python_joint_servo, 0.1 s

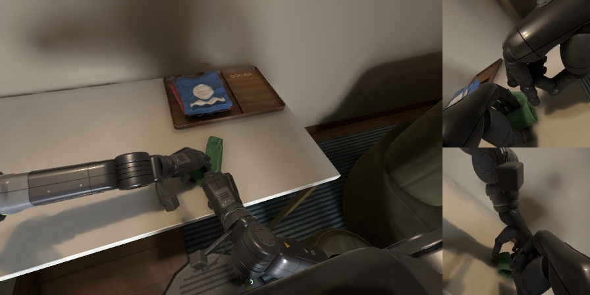R joints -2 28 -55 142 -45 -68 54, 333 -35 836, 56 9 -82, 81 13 57, 0, tips 21 44 81, 17 47 124, 6 44 74, -10 40 66, -22 39 60. L joints 78 32 -100 115 41 -35 35, 392 -28 802, 10 -22 -97, -38 90 -24, 40, tips 15 -20 125, 21 -74 126, 4 -75 125, -13 -75 122, -28 -77 109. Torso joints 242. Base. Head -17 49. Camera 108 17 1325, 56 -22 -80, -30 -95 5
right.servo_j([-0.029, 0.484, -0.961, 2.478, -0.793, -1.182, 0.945])
right.gripper.move(0.000)
right.move_thumb(0.021, 0.044, 0.081)
right.move_index(0.017, 0.047, 0.124)
right.move_middle(0.006, 0.044, 0.074)
right.move_ring(-0.010, 0.040, 0.066)
right.move_little(-0.022, 0.039, 0.060)
left.servo_j([1.364, 0.553, -1.753, 2.001, 0.723, -0.606, 0.613])
left.gripper.move(0.040)
left.move_thumb(0.015, -0.020, 0.125)
left.move_index(0.021, -0.074, 0.126)
left.move_middle(0.004, -0.075, 0.125)
left.move_ring(-0.013, -0.075, 0.122)
left.move_little(-0.028, -0.077, 0.109)
torso.move(0.242)
base.move(0.000, 0.000, 0.000)
head.move(-0.301, 0.851)

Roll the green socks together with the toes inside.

right.servo_j([-0.030, 0.486, -0.960, 2.479, -0.793, -1.181, 0.946])
right.move_thumb(0.021, 0.045, 0.081)
right.move_middle(0.006, 0.043, 0.074)
right.move_little(-0.023, 0.039, 0.060)
left.servo_j([1.339, 0.561, -1.741, 1.998, 0.692, -0.587, 0.615])
left.gripper.move(0.036)
left.move_thumb(0.015, -0.021, 0.125)
left.move_index(0.021, -0.073, 0.126)
left.move_middle(0.004, -0.074, 0.125)
left.move_ring(-0.013, -0.073, 0.122)
left.move_little(-0.028, -0.075, 0.109)
